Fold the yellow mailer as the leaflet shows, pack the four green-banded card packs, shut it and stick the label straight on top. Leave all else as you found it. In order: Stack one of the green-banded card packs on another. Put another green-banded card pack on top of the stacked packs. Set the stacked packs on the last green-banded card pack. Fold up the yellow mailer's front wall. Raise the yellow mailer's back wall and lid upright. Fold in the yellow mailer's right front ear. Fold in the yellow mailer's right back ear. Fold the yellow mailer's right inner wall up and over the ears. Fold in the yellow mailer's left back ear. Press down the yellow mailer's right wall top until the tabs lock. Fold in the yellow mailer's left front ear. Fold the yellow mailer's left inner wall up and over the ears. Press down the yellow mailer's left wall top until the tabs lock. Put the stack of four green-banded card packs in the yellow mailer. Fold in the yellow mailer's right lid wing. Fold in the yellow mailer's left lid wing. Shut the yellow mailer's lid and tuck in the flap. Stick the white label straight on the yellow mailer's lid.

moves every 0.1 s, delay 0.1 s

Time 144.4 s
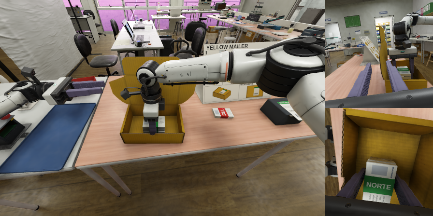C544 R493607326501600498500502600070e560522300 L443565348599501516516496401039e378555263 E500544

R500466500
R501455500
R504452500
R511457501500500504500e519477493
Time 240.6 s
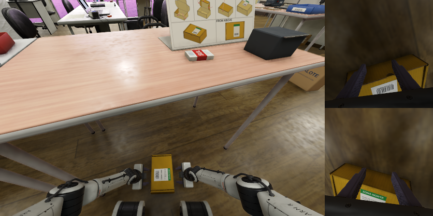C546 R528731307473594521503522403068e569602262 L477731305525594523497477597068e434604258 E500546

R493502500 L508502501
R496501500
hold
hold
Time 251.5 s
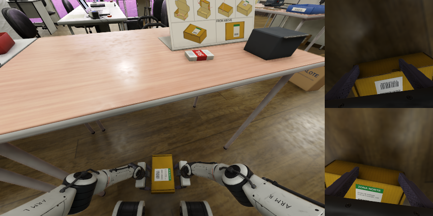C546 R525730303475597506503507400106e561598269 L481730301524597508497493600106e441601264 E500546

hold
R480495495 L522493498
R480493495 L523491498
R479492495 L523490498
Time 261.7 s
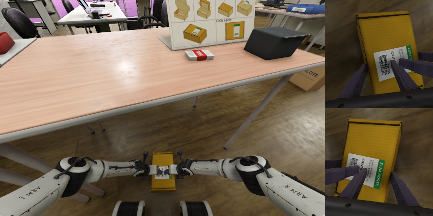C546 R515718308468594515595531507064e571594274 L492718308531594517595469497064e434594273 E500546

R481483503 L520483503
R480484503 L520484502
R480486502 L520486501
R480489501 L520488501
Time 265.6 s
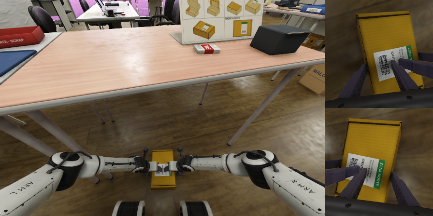C546 R515713310469594515595531507065e576590277 L492713310530594517595470497065e430591276 E500546

B490500505
B490500505
B490500505
B490500506
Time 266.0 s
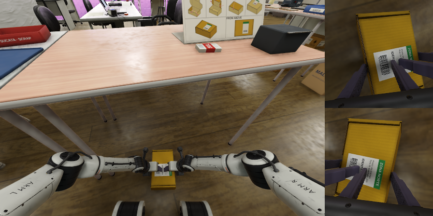C546 R515713310469594515595531507065e576590277 L492713310530594517595470497065e430591276 E500546

B490500506
B491500505
B492500504
B493500504
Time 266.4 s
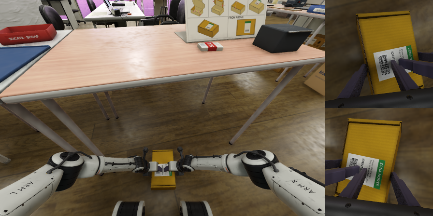C546 R515713310469594515595530507065e576590277 L492713310530594517595470497065e430591276 E500546

B494500504
B495500503
B496500502
hold
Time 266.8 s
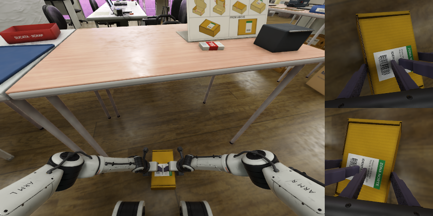C546 R515713310469594515595530507065e576590277 L492713310530594517595470497065e430591276 E500546

hold
B499500501
B497500502
B496500502
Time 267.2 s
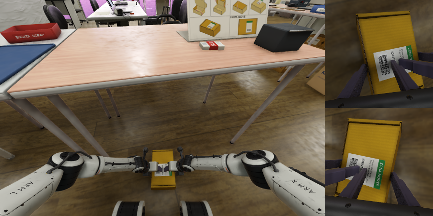C546 R515713310469594515595531507065e576590277 L492713310530594517595470497065e430591276 E500546

B495500503
B493500504
B492500504
B491500504
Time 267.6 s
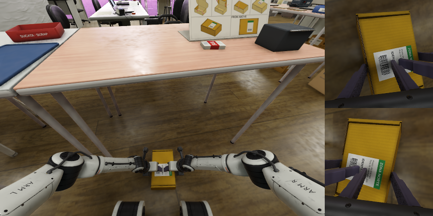C546 R515713310469594515595531507065e576590277 L492713310530594517595470497065e430591276 E500546

B491499505
B490499506
B490500506
B490501506
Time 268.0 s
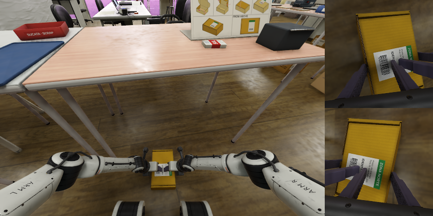C546 R515713310469594515595531507065e576590277 L492713310530594517595470497065e430591276 E500546

B490500505
B490500505
B491500505
B492500505
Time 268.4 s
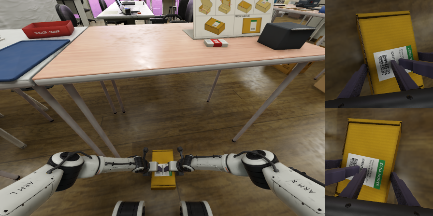C546 R515713310469594515595531507065e576590277 L492713310530594517595470497065e430591276 E500546

B493500504
B494500503
B496500502
B497500502
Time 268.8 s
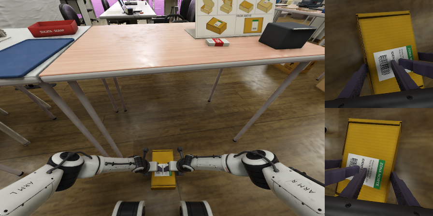C546 R515713310469594515595530507065e576590277 L492713310530594517595470497065e430591276 E500546

hold
hold
B499500501
B497500502
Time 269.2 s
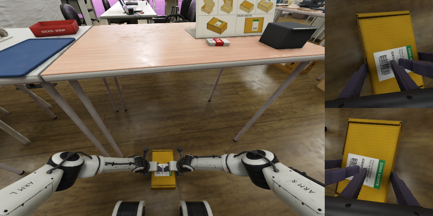C546 R515713310469594515595530507065e575590277 L492713310530594517595470497065e430591275 E500546

B495500502
B494500503
B493500504
B492500505
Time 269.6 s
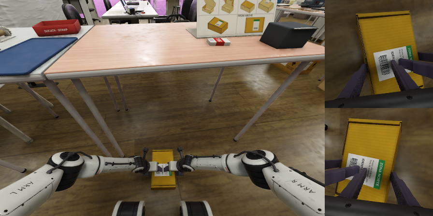C546 R515713310469594515595530507065e576590277 L492713310530594517595470497065e430591276 E500546

B491500505
B490500505
B490500505
B490500506
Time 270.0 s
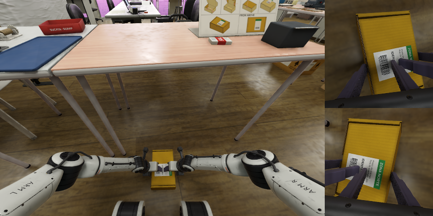C546 R515713310469594515595530507065e576590277 L492713310530594517595470497065e430591276 E500546

B490500506
B490500505
B491500505
B492499505
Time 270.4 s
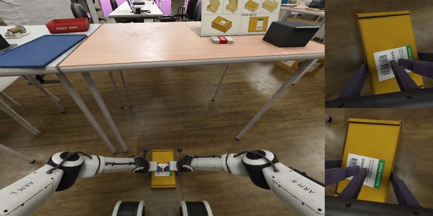C546 R515713310469594515595530507065e576590277 L492713310530594517595470497065e430591276 E500546

B493499504
B494500503
B495501503
B496500503
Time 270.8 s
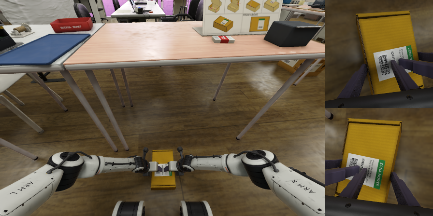C546 R515713310469594515595530507065e576590277 L492713310530594517595470497065e430591276 E500546

B497500502
hold
B499500500
B497500501
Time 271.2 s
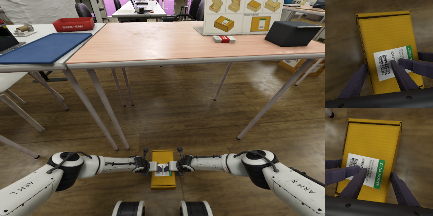C546 R515713310469594515595530507065e575590277 L492713310530594517595470497065e430591275 E500546

B494500503
L521494498501501495500 B493500504
B492500505
B491500505
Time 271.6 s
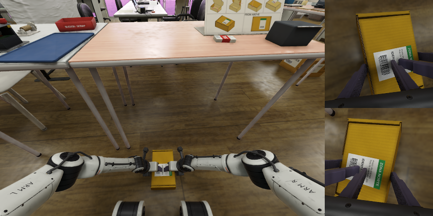C546 R515713310469594515595530507065e576590277 L492713310530594517595470497065e430591276 E500546

B490500505
B491500505
B492500505
B494500504
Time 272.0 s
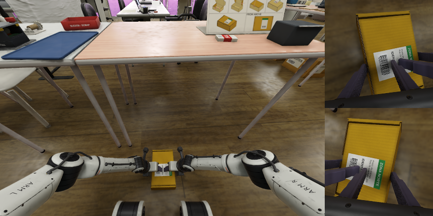C546 R515713311469594515595530507065e576590277 L492713310530594517595470497065e430591276 E500546

B496500502
hold
hold
L520494497
R480493498 L520493498
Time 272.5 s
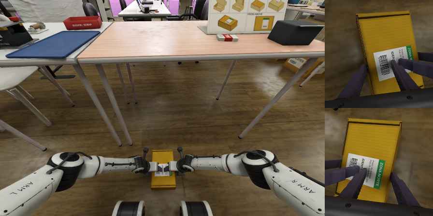C546 R515713310469594515595530507065e576590277 L492713310530594517595470497065e430591275 E500546

R480490498e496497500 L520490498e504497500
R480486498e495493500 L520486498e505492500
R480483498e495489500 L520483498e505489500
R480481498e495487500 L520480498e505487500
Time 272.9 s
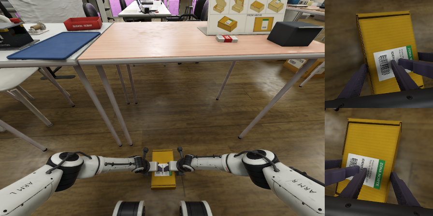C546 R515713311469594515595530507065e576590277 L492713310530594517595470497065e429591275 E500546

R480477498e495484500 L520477498e504483500
R480474498e497481500 L520474498e503481500
R480471498e499480501 L520471498e501480501
R480469498e501479501 L520469498e499479501
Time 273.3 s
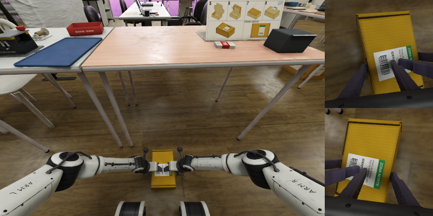C546 R515712310469594515595531507065e576590277 L492712310530594517595470497065e429591275 E500546

R480471498e499479501 L520471498e501479501
R480474498e496481500 L520474498e504481500
R480474499e496481500 L520474498e504481500
R480474499e496481500 L520473498e504480500
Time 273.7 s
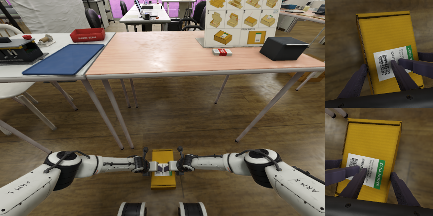C546 R515711310469594515595530507065e577589277 L492711310530594517595470497065e428591275 E500546

R480473499e496480500 L520473499e504480500
R480473499e496480500 L520473498e504480500
R480475498e494481500 L520475498e505480500
R480475498e495481500 L520474498e505480500
